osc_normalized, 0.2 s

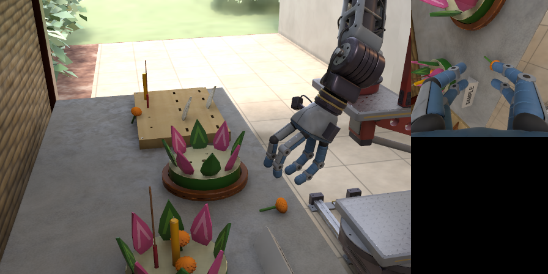R 743 582 925, 52 2 -85, -82 -27 -51, 45, tips 18 -31 146, 18 31 146, -18 31 146, -18 -31 146. Base. Camera 1037 1342 1379, -15 -89 -43, -98 18 -2

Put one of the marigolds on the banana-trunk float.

[0.008, -0.005, -0.017, -0.275, -0.137, 0.267, 0.28, 0.000, 0.000, 0.000, 0.000, 0.000, 0.000, 0.000, 0.000, 0.000, 0.000, 0.000, 0.000, 0.000, 0.000, 0.000]
